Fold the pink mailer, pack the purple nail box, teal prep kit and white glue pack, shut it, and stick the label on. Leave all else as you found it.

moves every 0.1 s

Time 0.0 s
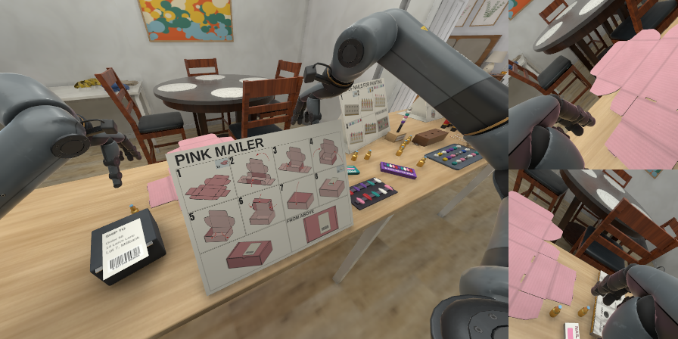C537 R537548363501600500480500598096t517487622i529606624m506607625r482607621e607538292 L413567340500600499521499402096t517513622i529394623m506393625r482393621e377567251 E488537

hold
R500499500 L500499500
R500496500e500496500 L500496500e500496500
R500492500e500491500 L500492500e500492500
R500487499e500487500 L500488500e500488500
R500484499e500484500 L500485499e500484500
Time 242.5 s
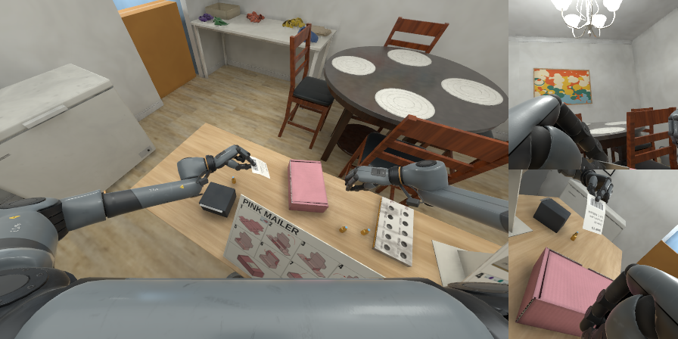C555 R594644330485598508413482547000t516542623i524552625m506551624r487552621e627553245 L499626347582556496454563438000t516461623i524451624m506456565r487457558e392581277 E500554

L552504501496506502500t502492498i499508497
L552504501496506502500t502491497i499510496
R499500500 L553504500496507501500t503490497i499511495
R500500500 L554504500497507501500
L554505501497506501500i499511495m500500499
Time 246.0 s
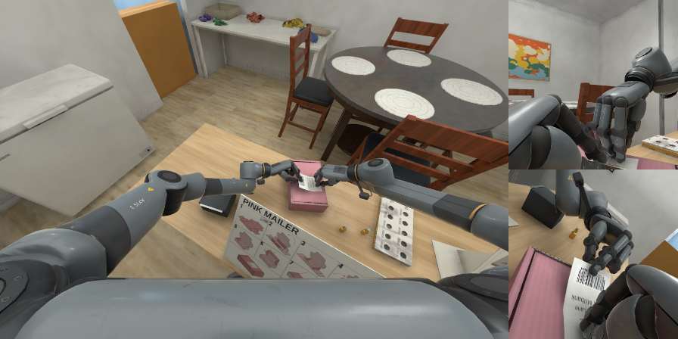C555 R571656342485598509413482547000t516547622i524553625m506551624r487552621e621569258 L547652346575558468436552444000t516461623i524451625m506455565r487458558e444590299 E500554

Rt505523488m500492496 L498498502t500503500
R499506500t504520490i499483492m500492496 L495498502t500503500i500497501
L492499502t501503500i501495501
Rt505521489i499482492 L489500502t502510500i502484501m500501504r500501503
R502505499t505523488i498481491m500491496 L488500503t502515500m500500505r500501505
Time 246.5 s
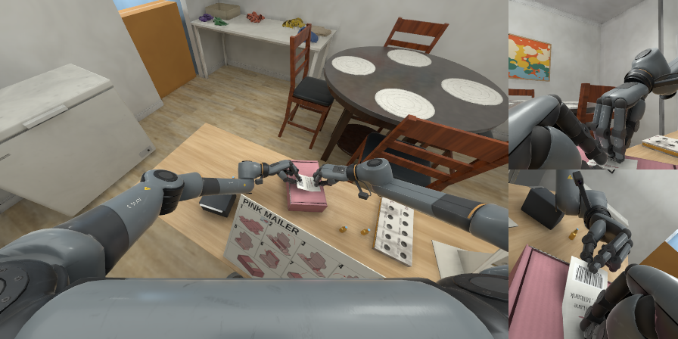C555 R570656342484598509413482546000t516548621i524553625m506552624r487552621e621569258 L545652346575558467436552444000t515467623i524447626m506456567r487459560e442590299 E500554

L485499503t502515500i501487500m500500506r500501506
R502506499 L480499503t502512500i501494500m500500505
Rt505521489i499482492 L471497504r500500503
R502506499t505522488i498482491 L464492505m500500502
R502507499t505523488i498481491 L467485504t500500499
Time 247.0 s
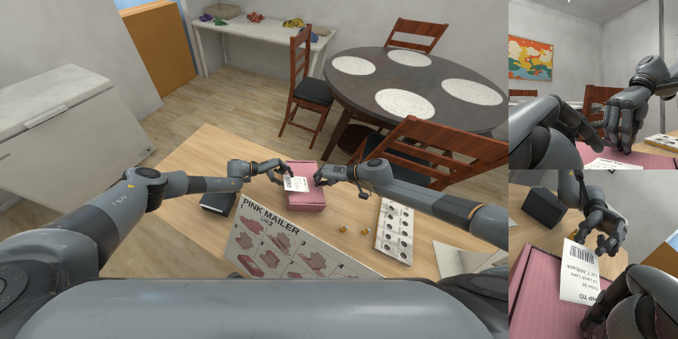C555 R570656342484598509413482546000t515548621i524553625m506552624r487552621e621569258 L532650347575558468436552444022t518484623i525435625m506456574r487460566e431587299 E500554

L477479503t500498500
L485476502t499497500
L487475502499501500500t499496500
L490481502t499496500
Lt499496500
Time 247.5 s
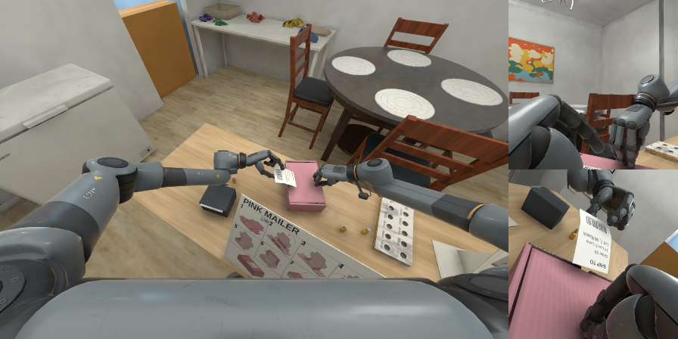C555 R570656342484598509413482546000t515548621i524553625m506552624r487552621e621569259 L522639348575558467436552444018t517480623i525435625m506456575r487460566e418579300 E500554

L500499501
Lt500498501
hold
hold
Lt500499500
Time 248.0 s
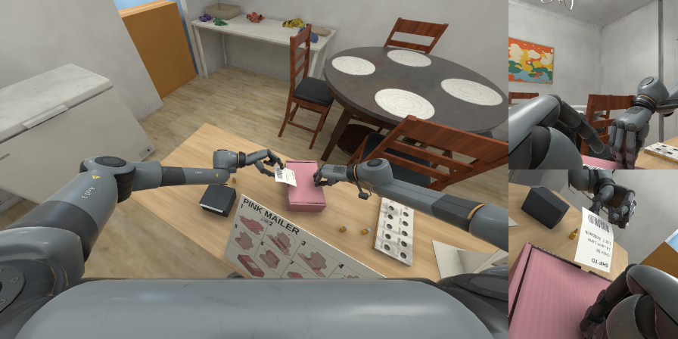C555 R570656342484598509413482546000t515548621i524553625m506552624r487552621e621569259 L522638348575557467436552444015t517477624i525435625m506456575r487460566e418578300 E500554

L502501502
L502502502
hold
hold
Lt500501500
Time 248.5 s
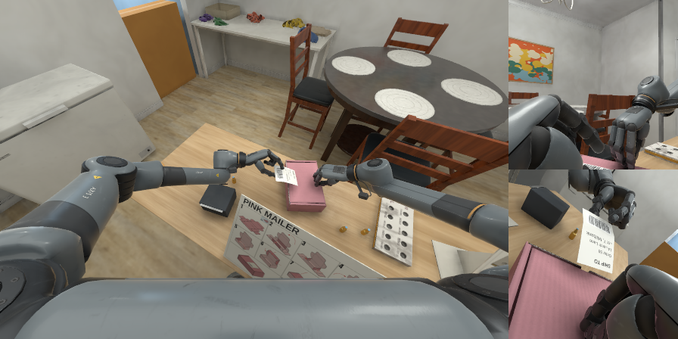C555 R570656342484598509413482546000t515548621i524553625m506552624r487552621e621569259 L523638348575557467436552444014t517476624i525435625m506456575r487460566e418579300 E500554

hold
R502505499
R502503499
R495503499
R485503500
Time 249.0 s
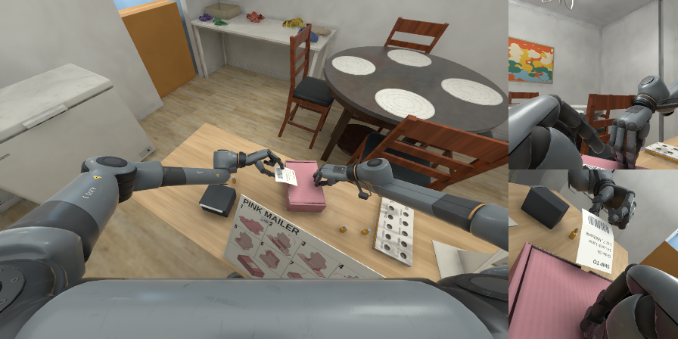C555 R570656342485598509413482547000t515548621i524553625m506552624r487552621e621569258 L522638348575557467436552444015t517477624i525435625m506456575r487460566e418579300 E500554

R477502500 Lt500500499
R474500501 L499500501
R473499502
R474499503t505522489i499482492
R476499502t505521489
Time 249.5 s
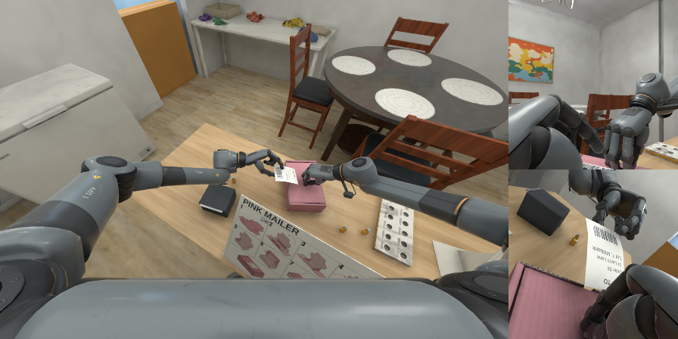C555 R557656343485598508413483547000t515548621i524553625m506552625r487552621e619570263 L522638348575557467435551444015t517477623i525435625m506456575r487460566e418578300 E500554

R476500501i499483492
R493501500t505520491m500492496 Lt500500501
R518502499t505520490
R533502497
R536503496t503512494i499489495m500495497
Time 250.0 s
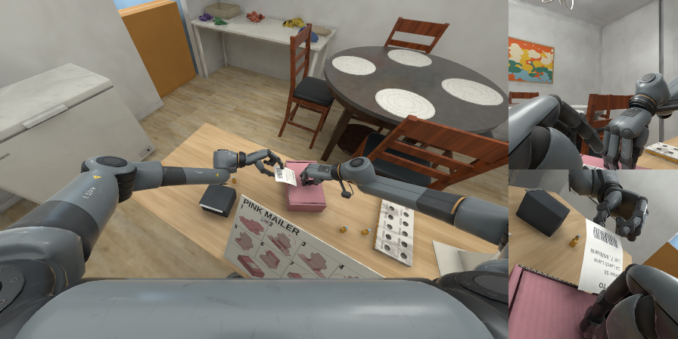C555 R558657343485598508413482547000t515548622i524553625m506552625r487552621e620570262 L522638348575557467436552444015t517477624i525435625m506456575r487460566e418578300 E500554

R536505497t502505497i499493498m500497499
R536506497t502502498i500494498m500497499 L501500500
R526507498t503514494i499487495m500494498
R514508498t505524487i498481491m500490495
Lt501501500
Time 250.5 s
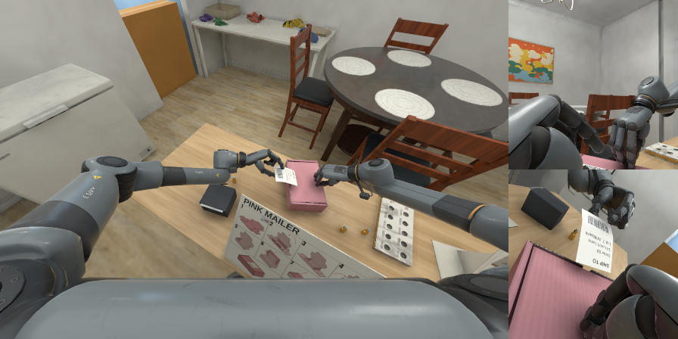C555 R571656342484598509413481546000t515548621i524553625m506553624r487552621e622570258 L523638349575557467436552444015t517477624i525435625m506456575r487460566e419579300 E500554

Rt505524488i498481491
hold
R503503499t505521490i499483492m500491496r500501500 L498498501t500505500i500495500
R503490499t503505497i500496497m500502499r499509501 L489489502t500512499i501490499
R506477498t501481502i501514500m500513500r499516501 L484483503t499518499i501487500
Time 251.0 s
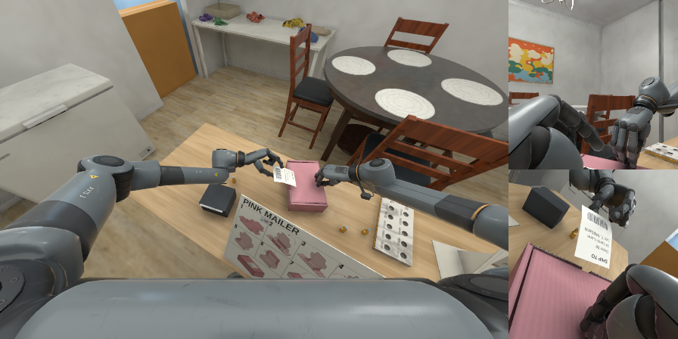C555 R572655341485598508413482547000t515548621i524553625m506554625r487554622e622568257 L520636349575558467436551443023t517483624i526430625m506456575r487460566e416577300 E500554

R515471494t499466503i503527501m500524501r498525500 L489488501t500516499i501491500
R525474488t500469503i502520500m500520501r498517499 L495496499t500512499
R530476486t501480501i501514500m500514500 Lt500506499
R533478486i501505499r500505499 Lt500501500
R532479486 Lt500498500
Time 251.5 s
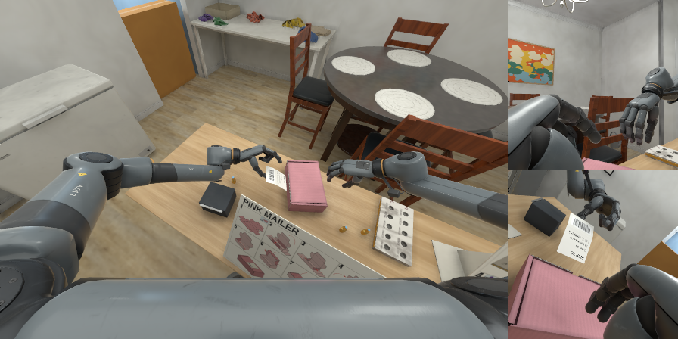C555 R585641336485598509413482547048t516515624i526579625m506579625r485578621e626554250 L517633349575557467435552444044t517500622i526421625m506456575r487460566e413575300 E500554

R527481488 Lt500496501
R514488493 Lt499495501
R504496498 Lt499495501
Lt500495501
Lt500496500
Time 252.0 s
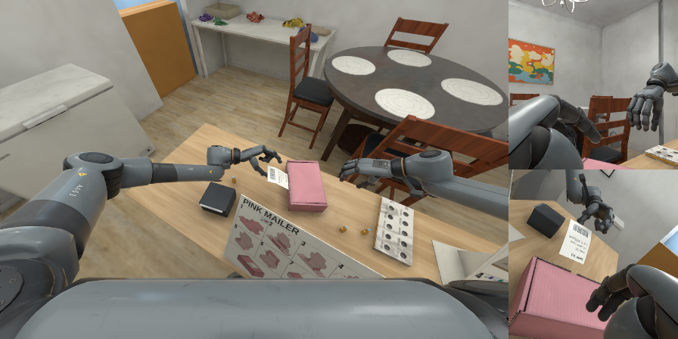C555 R592636333485598508413482547050t516513624i527580625m506580625r484580621e627548246 L517633349575557467436552444038t516493624i526421625m506456575r487460566e413575300 E500554

Lt500497500
hold
R501501498 L500499498t500499500
hold
hold
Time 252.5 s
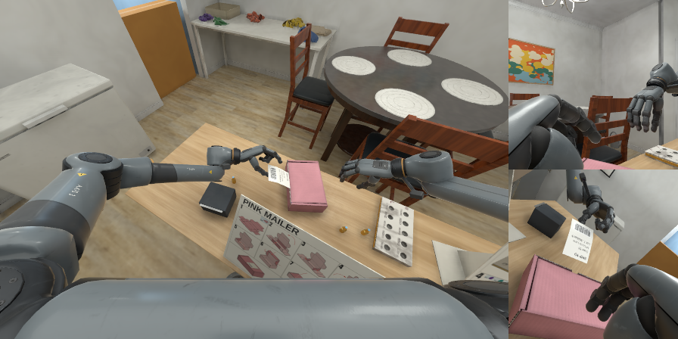C555 R593636332485598508413483547050t516513624i527580625m506580625r484580621e627548246 L517633349575557467435552444035t517490624i526421625m506456575r487460566e413575299 E500554

hold
hold
R500514498497497494500t500505500i500498500m500497500r500498500 L522496496500499500500i500502500
R499526496495495489500t500507500i500495500m500495500r500495500 L544494491500498500500t500501500i499508500e517507505
R500520498496497492500t500507500m500494500 L555495490500498500500i499512500
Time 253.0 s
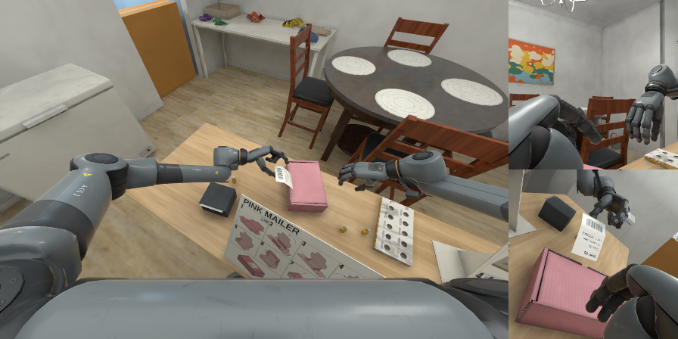C555 R593642331492600504410491544044t516517624i526578625m506577625r485578621e627551249 L527632347575557468436552443033t517490624i526424625m506456575r487460566e417576301 E500554

R501507499498499497500t500505500i500495500m500494500r500495500 L555498493i499512500
Rt500505500i500495500m500494500r500495500 L554502495500498500500t501496500i500502499
Rt500504500i500495500m500494500r500495500 L549504496500497500500t501486499i500507497m500500498r500500498
Rt500505500i500495500m500494500r500495500 L530503497t502475496i499516493m500500497r500500497
R499499501t500505500i500495500m500494500r500495500 L509501500t502471494i498523491m500500497r500500497
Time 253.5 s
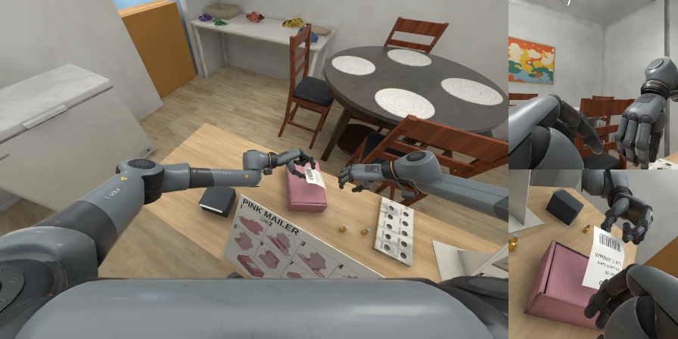C555 R593644331495600502410495543028t517525624i526570625m506568625r485570621e626551249 L552633344576557470438551441012t518477623i525440622m506456573r487460565e433583302 E500554

Rt500505500i500495500m500494500r500495500 Lt502480495i499516494m500500497r500500497
Rt500505500i500495500m500494500r500495500 Lt501482494i499515495m500500497r500500497
R500500500t500505500i500495500m500494500r500495500 Lt501490497i499509498m500500497r500500497
Rt500505500i500495500m500494500r500495500 Lt501495499i500505500m500500497r500500497
Rt500506500i500495500m500494500r500495500 Lt501500501i500499502m500500497
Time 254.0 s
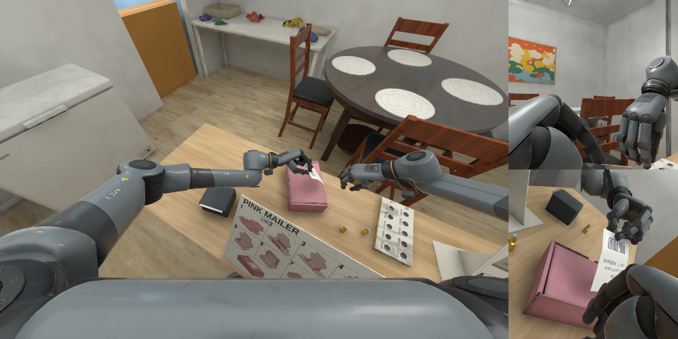C555 R593643331495600502410495543011t517532624i525562625m506558625r486562621e626552249 L552633344576557470438552441000t517464621i524453620m506456568r487460560e433584301 E500554

Rt500506500i500495500m500494500r500495500 L501500500t500503501i500496502m500500497r500499497
Rt500506500i499495500m500495500r500495500 Lt500505501i500495502m500500497
Rt500506500i499494500r500495500 Lt500507502i501493503r500499499
R500500499i499494500r500495500 L502503500501504500500t499503502i501488503m500500506r500501506
Rt501506498i500496499m500498499r500495500 L505507501503510500500t499501501
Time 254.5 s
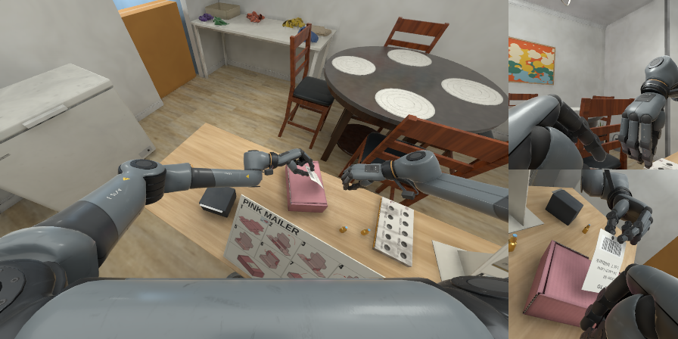C555 R593643331495600502410495543000t517540624i524554625m506552625r487554621e626552249 L553633344576557469437552442004t517471623i524444624m506456566r487459559e435583302 E500554

R498501501t501510496i500495497m500497498 L505507502503510500500t499500501m500500506r500501506
Rt501512496i500494497m500497498 L502503501501505500500t500500501m500500505r500500505
Rt501512496i499493498m500496498
Rt501503499i500498499m500499499 Lt500499500
Ri500498499 Lm500500501
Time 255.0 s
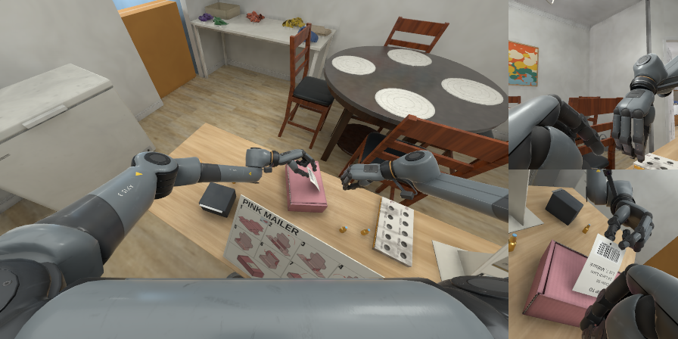C555 R592644331495600502410495543000t516543623i524553625m506551624r487551621e626552250 L554635344573558463432553449007t517470624i525438625m506456574r487460567e441580304 E500554

Rt501503499
R492503504i500497499 L502507501501503500500t500499499
R477507510 L505518502502509500500
R467509514 L502521502502510500500
R463510515 L495518502501506500500
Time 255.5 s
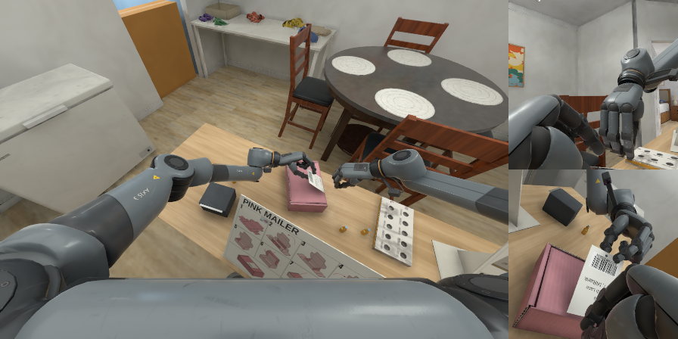C555 R584646335495600502410495543000t517543623i524554624m506551624r487551621e625556253 L554640345569559458428554458005t517469623i525438625m506456575r487460567e451582303 E500554

R463511516 L487518501
R462512516 L484519500
R471510512 L483520501t500501500
R486505506i500498500 L485521501
R498501501 L490516501
